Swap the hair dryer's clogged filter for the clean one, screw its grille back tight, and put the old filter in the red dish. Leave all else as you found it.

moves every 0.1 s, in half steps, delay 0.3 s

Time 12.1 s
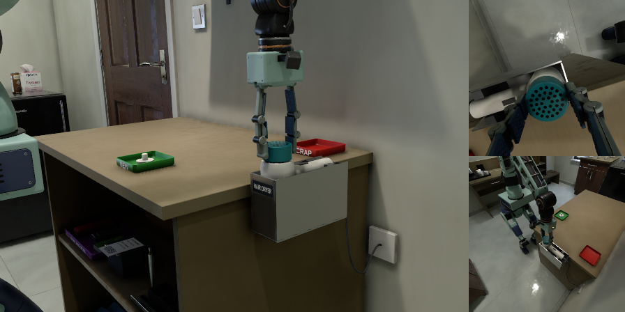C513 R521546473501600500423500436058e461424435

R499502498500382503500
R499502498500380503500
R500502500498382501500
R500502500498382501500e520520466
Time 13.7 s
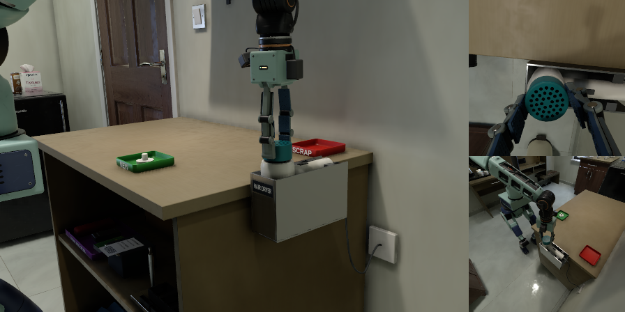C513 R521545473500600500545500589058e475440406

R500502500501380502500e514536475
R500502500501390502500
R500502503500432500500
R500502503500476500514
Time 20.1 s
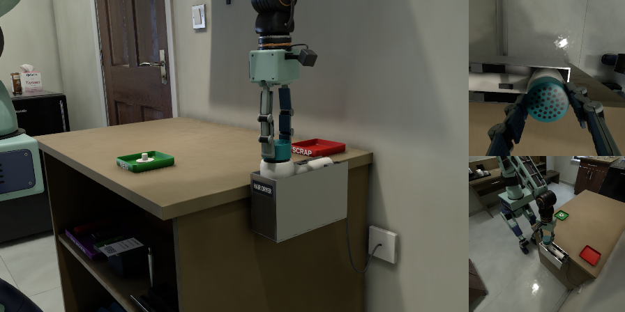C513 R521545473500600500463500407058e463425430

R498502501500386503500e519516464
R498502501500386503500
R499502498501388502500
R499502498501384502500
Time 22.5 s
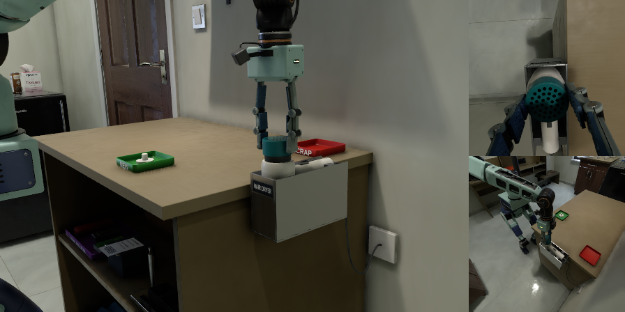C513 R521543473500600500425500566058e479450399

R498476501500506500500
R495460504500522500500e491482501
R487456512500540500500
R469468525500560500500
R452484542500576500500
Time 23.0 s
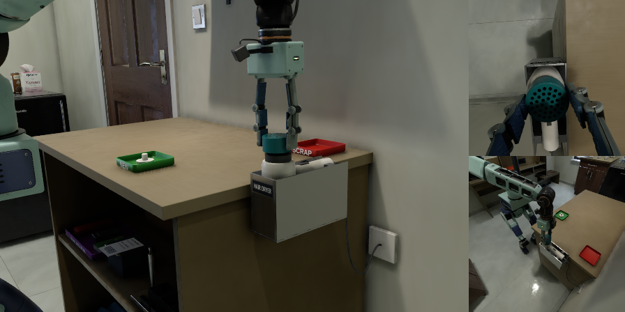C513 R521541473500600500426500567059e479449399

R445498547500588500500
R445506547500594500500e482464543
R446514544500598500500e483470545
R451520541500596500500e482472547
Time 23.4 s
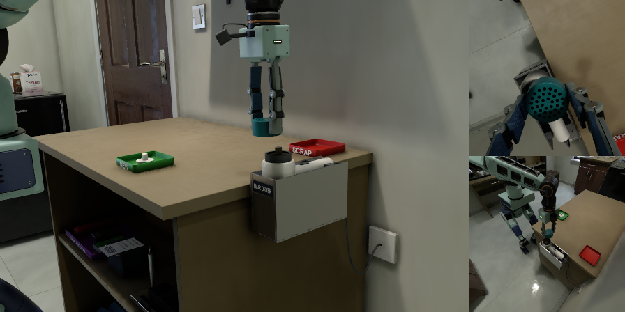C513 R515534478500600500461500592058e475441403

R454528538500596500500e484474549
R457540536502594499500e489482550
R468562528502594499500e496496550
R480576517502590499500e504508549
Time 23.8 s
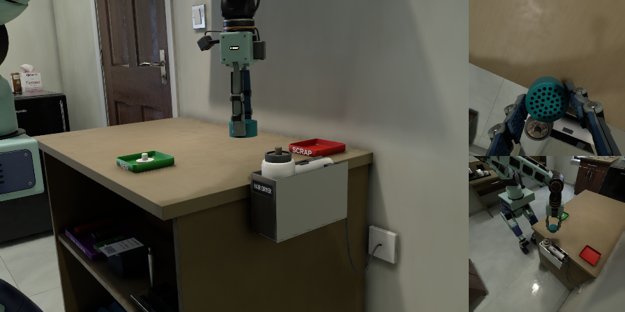C513 R503537488500600500531500595058e471433413

R490574507500564500500
R497560502500536500500
R500540500502516499500
R500526500
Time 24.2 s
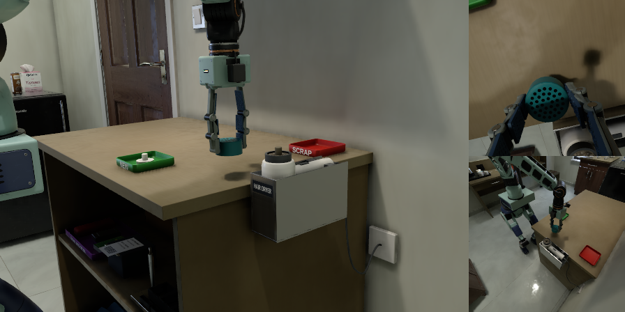C513 R496549494500600500584500554058e470432424

R500512500
R499504498500498500518
hold
hold
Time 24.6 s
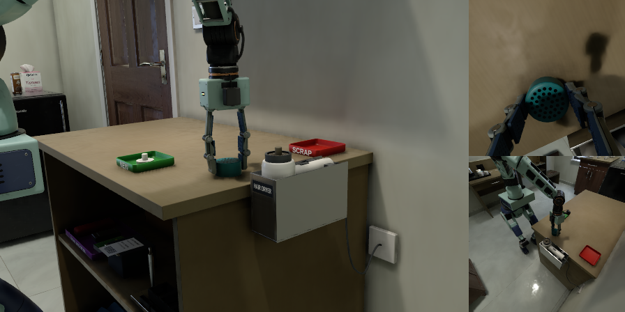C513 R496559494500600500592500538058e472435429

hold
hold
hold
hold
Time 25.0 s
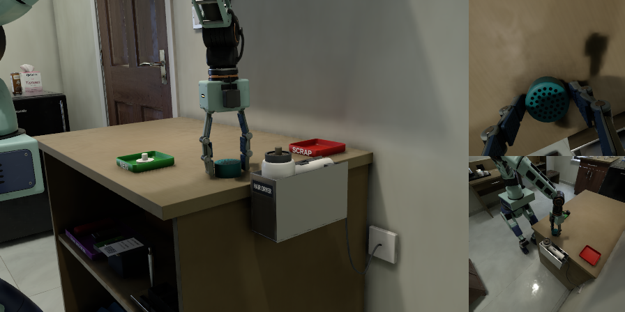C513 R496560494500600500592500539076e472436429

hold
R501488502
R500472500500504500500
R500448500503516500500
R502430499507532503464
R513424488510558503500e463456463
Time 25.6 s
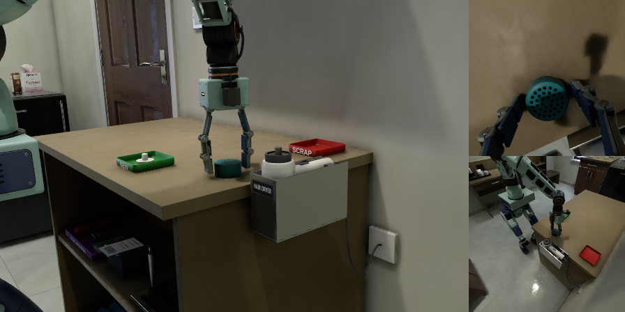C513 R496558494500600500592500539076e472435428

R527432476514578502500
R540448463517590500500
R550464456518596497500
R556476452517598493500
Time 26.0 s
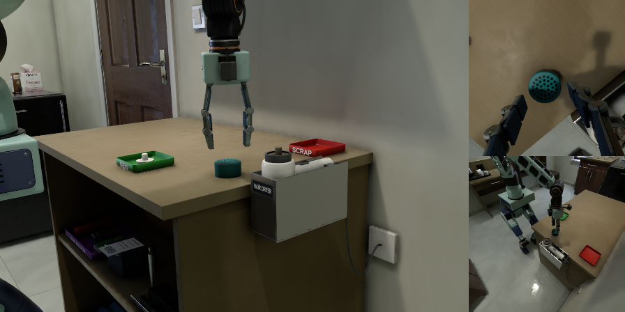C513 R499541492500600508600500499053e463424421

R558484448515596489500
R559490445512588489500
R557492449509574489500
R545494460506550491500
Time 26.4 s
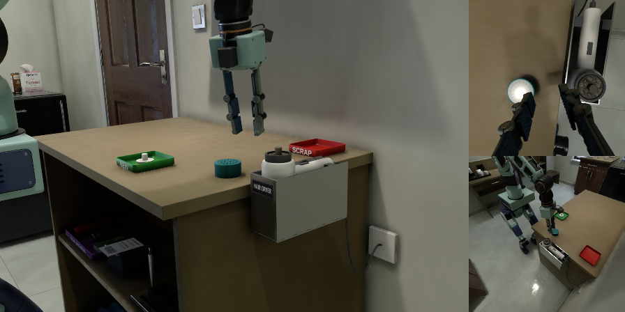C513 R510535481514598516574500433040e452416418

R528496474501528494500
R513498488
R503500498499502498500
Re501502494
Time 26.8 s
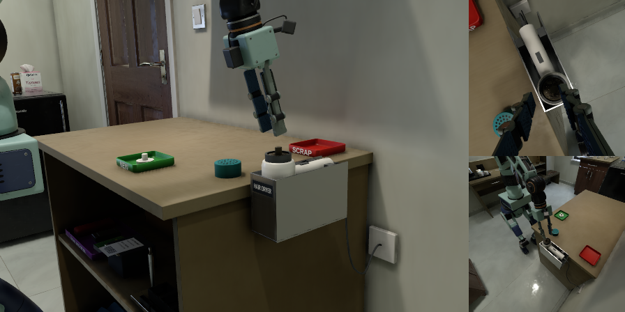C513 R520534473525596512542501409040e448413421

hold
hold
R502510499500500500490
R503520498
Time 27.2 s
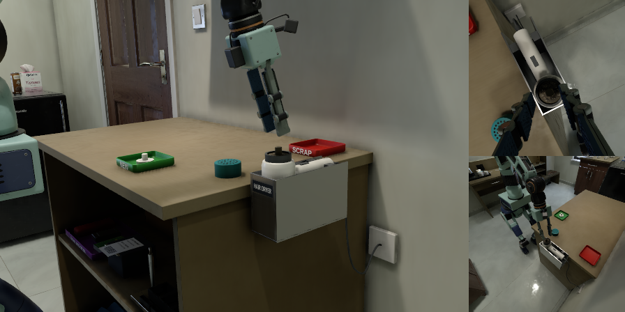C513 R520534473526596512541500409040e448413421

R506534498
R504542499
R502538499
R500524500
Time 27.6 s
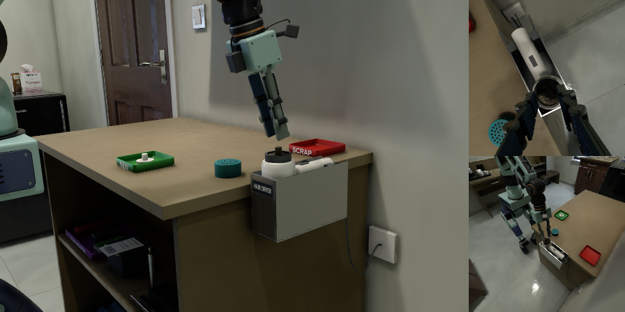C513 R521538472526596512541500409030e450415421

R500510500
R500504500
hold
R500502500500500500490
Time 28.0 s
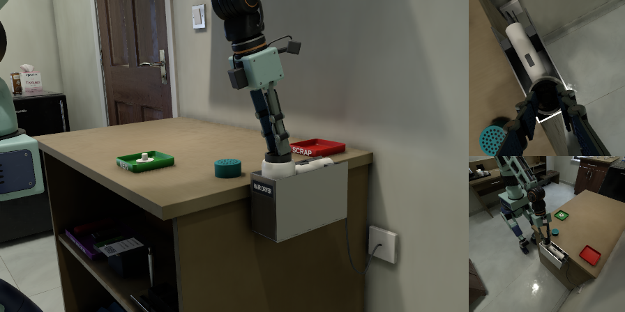C513 R521544472526596512541500409030e453417423

R500502500500500500490
R499502498500500500490
R498502501500500500480
hold
hold
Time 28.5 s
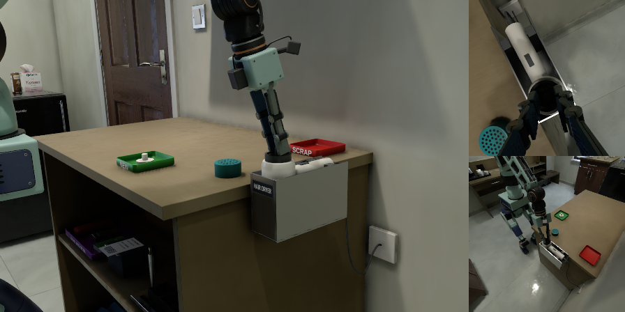C513 R522544472526596512541500409019e453417423

hold
hold
hold
hold
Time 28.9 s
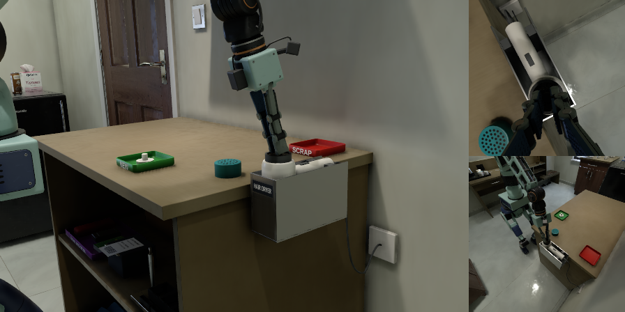C513 R521544472526596512541500409013e453417423

R500490500
R501476502
R502460503
R507454513500498500500
R519464536500496500500
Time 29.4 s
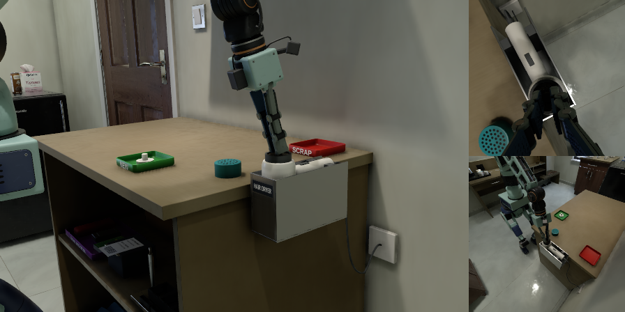C513 R521544472526596512541500409012e453417423

R530484562500494500500
R539504585500492500500
R544514599500488500500
R549518605500486500500e562558549
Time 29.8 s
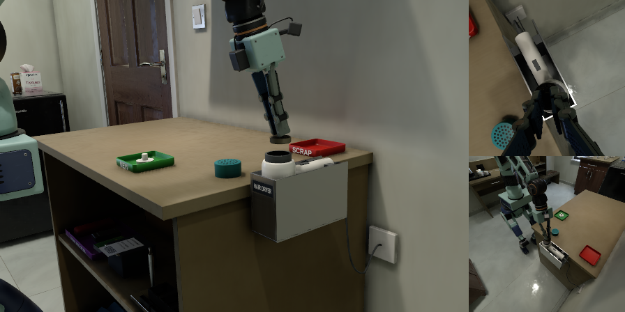C513 R524535477526596512543500410012e453417424

R549520605502486499500e559564551
R548520604500486497500e552568554
R549518608502486496500
R549518608503486498500
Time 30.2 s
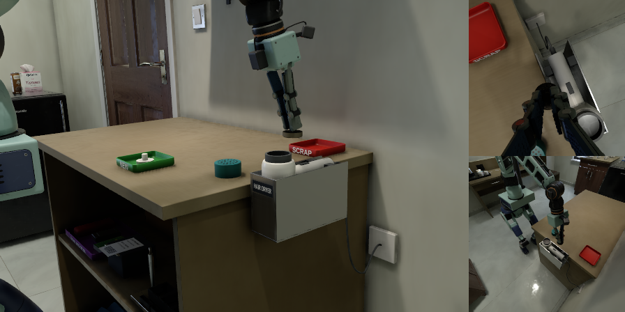C513 R534537499523596514550500414012e466429435

R548518604502486499500
R543516593500490497500
R537514582500494497500
R528508556
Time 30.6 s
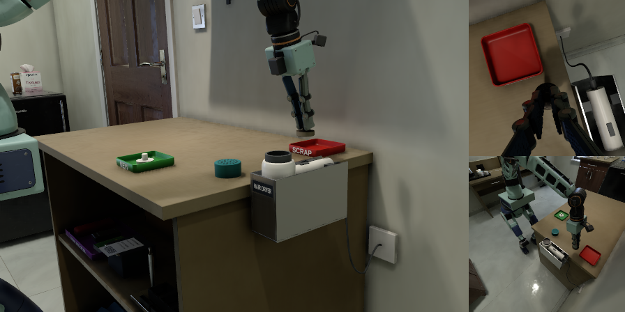C513 R543541519522596516558500419012e473442445

R516504533
R508500514
hold
R502500499502498499500
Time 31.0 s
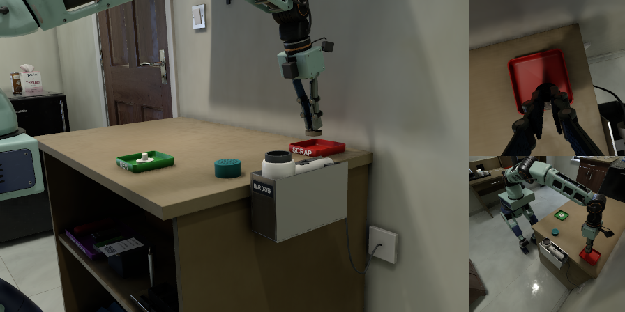C513 R551545536522596517562500422012e476462462

hold
hold
R504508509
R509518516500502500500
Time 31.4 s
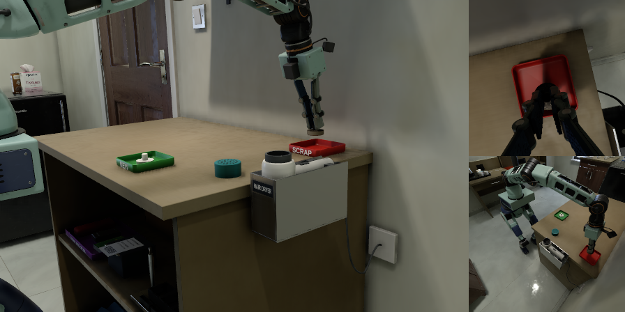C513 R551545537522596518563500422012e476462462

R509540516
R508550511
R505546506
R501528502
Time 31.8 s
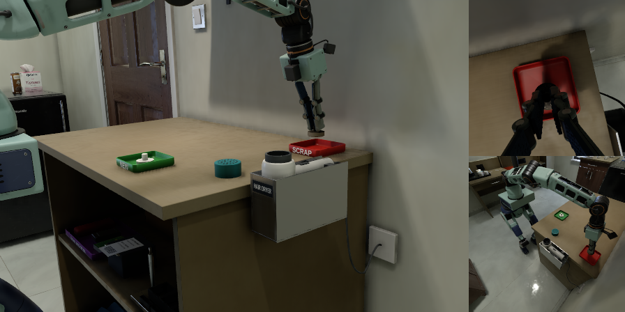C513 R552546539522596518562500422012e476466464

R500512500
R502504499500500500519
R500500500
hold
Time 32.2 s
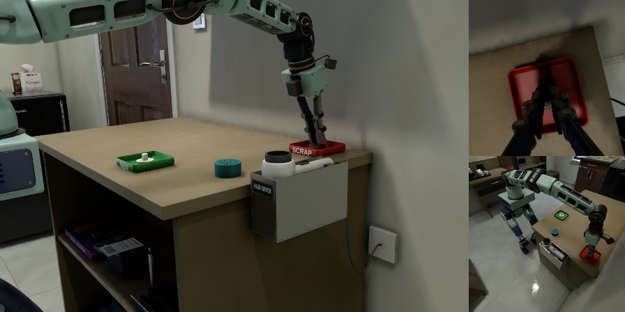C513 R553556540522596518562500422012e476473467

hold
hold
hold
R500488500
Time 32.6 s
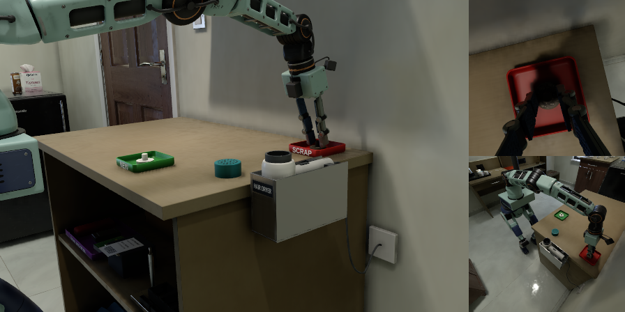C513 R553556540522596518562500422031e476473467

R500474500
R494456499
R485446496500500500511
R460452492498496501500
R429466487497494502500e488414457
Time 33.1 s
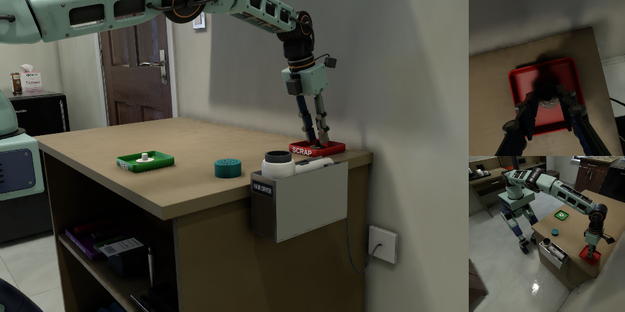C513 R553552540522596518562500422031e476469466

R404484483498490504500e483408453
R391494480498488504500e475412459
R386502479496486505500
R381504480495482506500
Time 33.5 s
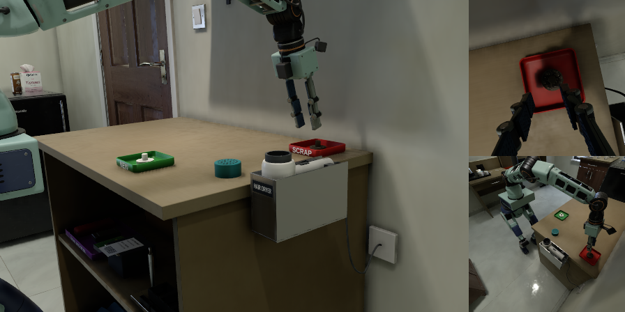C513 R542543539521596518565500424043e473452458

R381504480495482506500
R384502480495482506500
R387502481493480507500
R385502482493480507500
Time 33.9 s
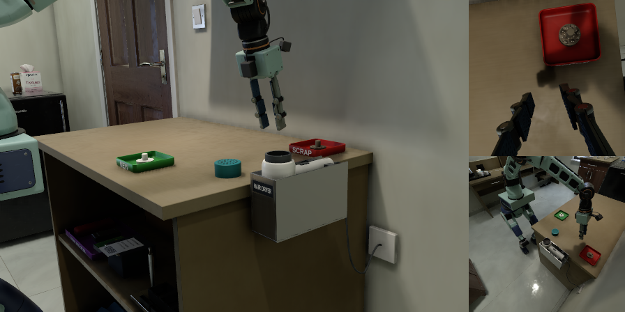C513 R520543535518597518572499431043e468439453

R383502481495480506500e471466487
R384502480494482505500e470470490
R387502481494482505500
R385502482494482505500
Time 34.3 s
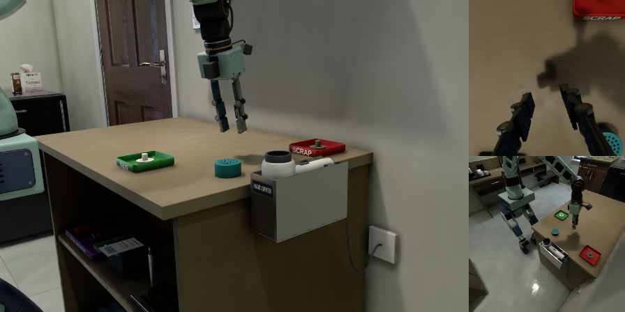C513 R492543530512598516582500443043e458426449

R387502481494484505500
R387502481495486504500
R401502483495490504500
R416502487498492504500
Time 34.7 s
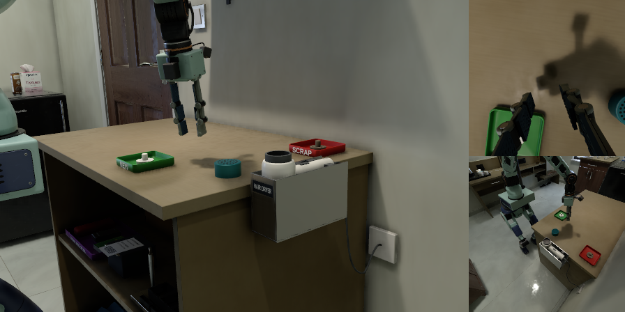C513 R467544526508599513589499454043e449419448

R444502491
R465500493
R483500497498500501500
hold
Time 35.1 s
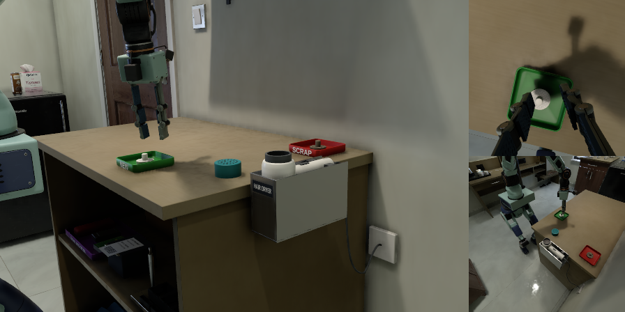C513 R449544522505599511592500461043e442416449

hold
hold
R500510500500500500487
R502524499
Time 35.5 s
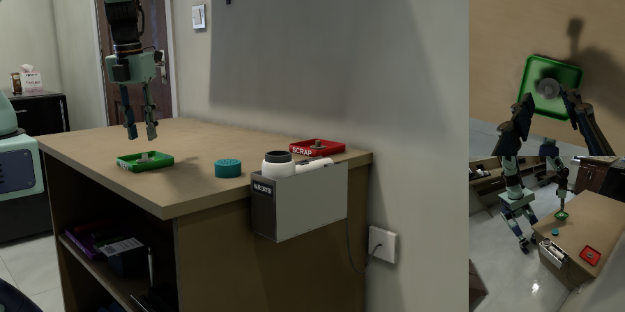C513 R444544521505599511592500461043e440415449

R503542498
R502552496
R500544497e518520521
R499528498e513514515
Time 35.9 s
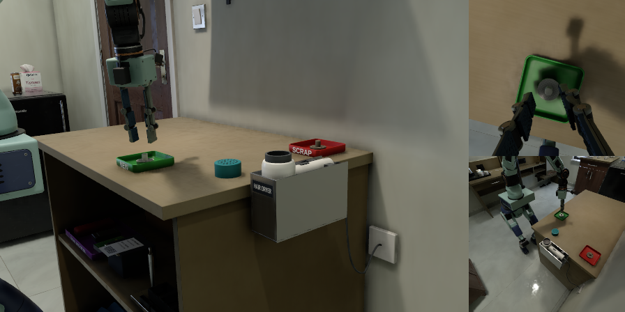C513 R444548521505599511592500461030e442417452

R500512500e505506506
Re500502503
hold
R500498500500500500470
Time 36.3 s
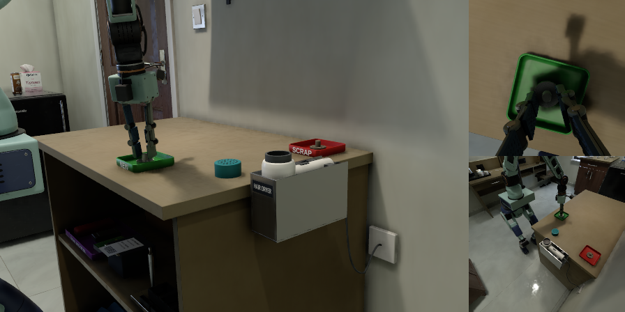C513 R445556521505599511592500461030e445420456

hold
hold
hold
hold
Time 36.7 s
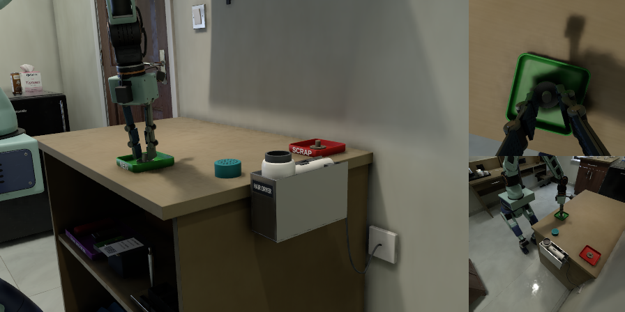C513 R444556521505599511592500461022e445420456

hold
hold
hold
R500488500
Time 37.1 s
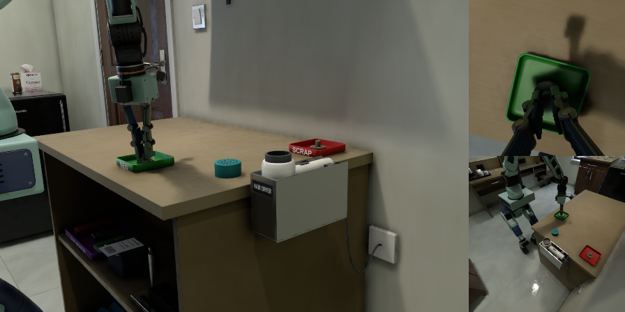C513 R444556521505599511592500461012e444420456

R503472500500502500500
R509452496500504500500
R521438488500506500500
R548440470500512500500
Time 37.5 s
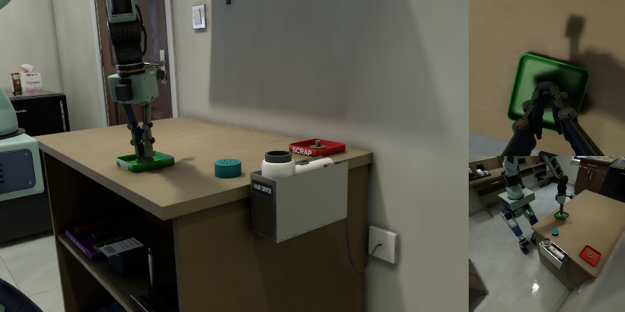C513 R444554521505599511592500461012e444419455

R575456453498520501500
R594470442500526503500
R600480437500528500500
R603482435499530498500
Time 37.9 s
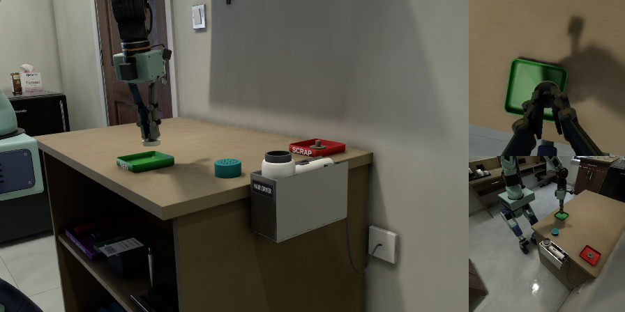C513 R452542517506599511589500454012e441414446

R603482438499534498500e513500463
R601484439499534498500
R600486437499534498500
R601484439500534500500
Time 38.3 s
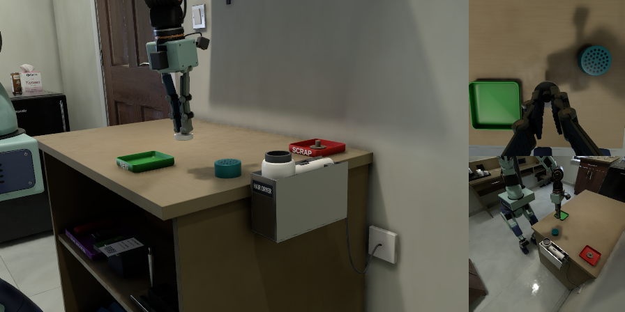C513 R474537503507599509577500436012e442412435

R603484438500532500500
R603492438499530498500
R601498439499526498500
R593500445499522498500e538524480
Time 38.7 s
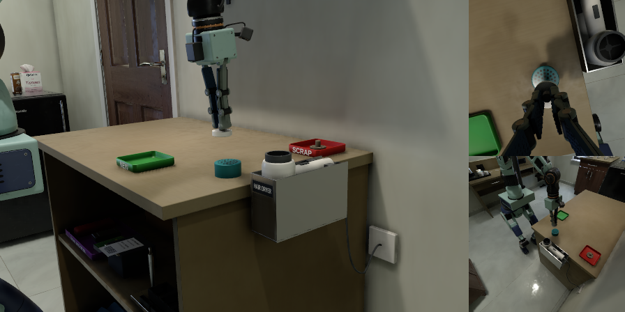C513 R496534490509599507558501419012e446413428

R578502451499516498500
R556502464
R533502481500502497500
R516500491
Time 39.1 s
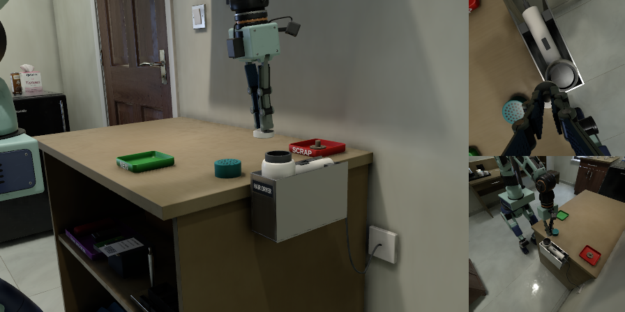C513 R519533476510599505541500409012e455418423

hold
hold
hold
R497508500
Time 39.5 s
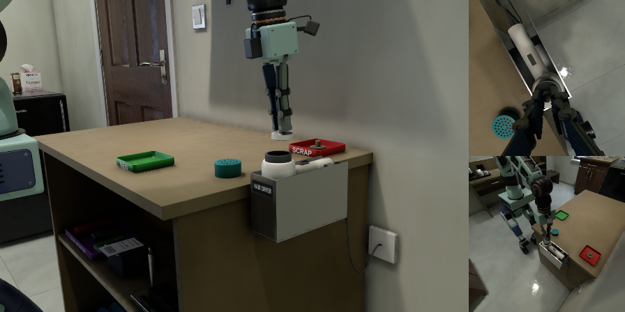C513 R524533473511599505540500409012e457419422

R493516500
R489528498
R489536498
R492536499
R498528501
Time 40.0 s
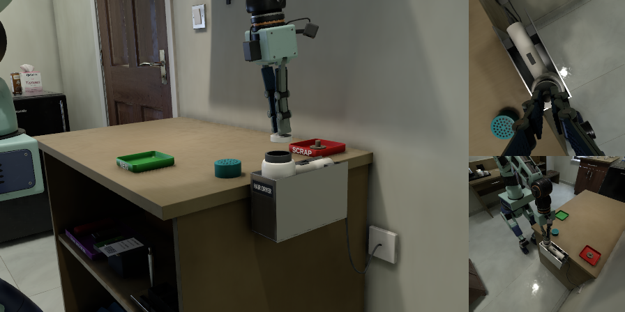C513 R523536473511599505540500408012e457420423

R500520500
R500518500
hold
R500502500500500500517
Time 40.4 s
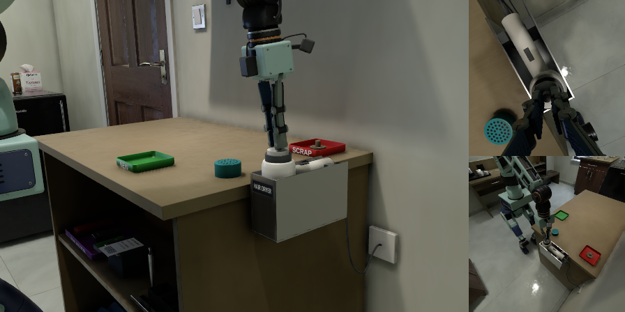C513 R522543473511599505540500409012e459422424

hold
hold
R500500500
hold
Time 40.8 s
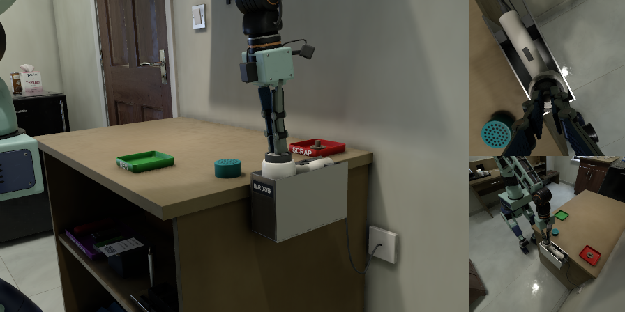C513 R522544473511599505540500408013e460422424

hold
hold
hold
R500490500
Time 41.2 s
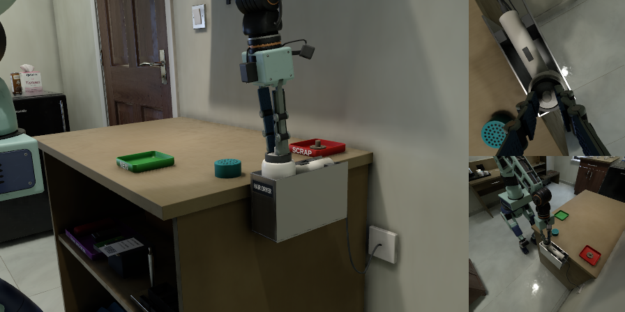C513 R521544473511599505540500408029e460422424

R498476501500498500540
R496460505500488500540
R488454511500474503540
R468468528498448504540
R452486542495424506534e506504488
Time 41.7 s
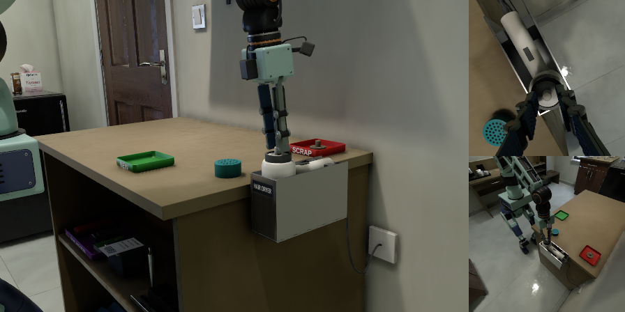C513 R521541473511599505542500409034e458420423

R444502548495410506500e519514491
R445512547494404505500e523518498
R444514548494402505500e524522505
R444516548492402503500e525524511
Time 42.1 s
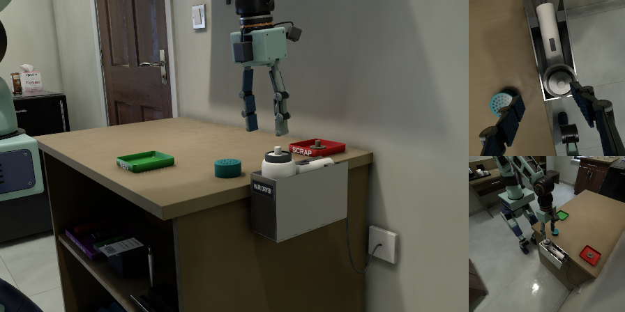C513 R515535478507600506571500430080e457420421

R449526545494410502500
R453536541493420500500
R470536527496444501500
R487528512498470501500
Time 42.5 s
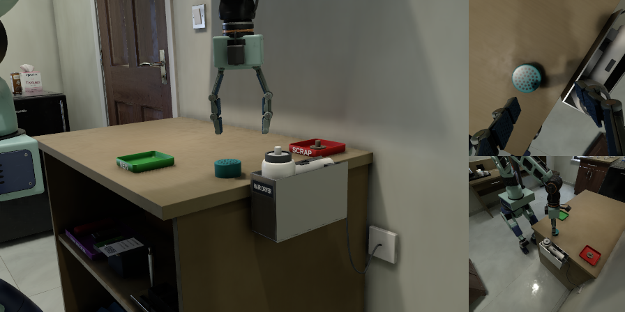C513 R503538489500600503600500494086e462424422

R498516501500488500500
R500506500
hold
hold
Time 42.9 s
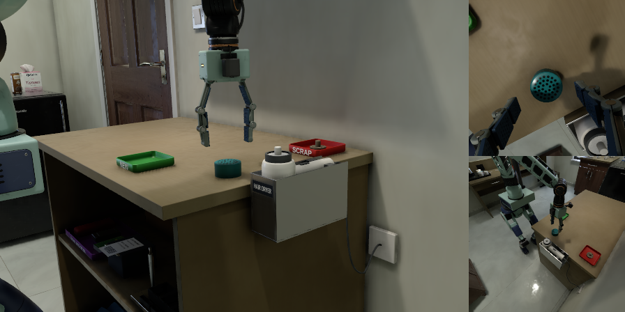C513 R496545494499600500593501538086e467429426

hold
hold
R500510500500500500492
R500526497
R500548497
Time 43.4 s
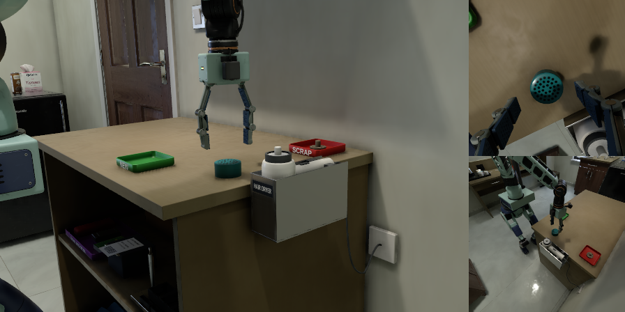C513 R496545494500600500592500538086e467429426

R499558498
R500550500502500499500
R500534500
R500516500
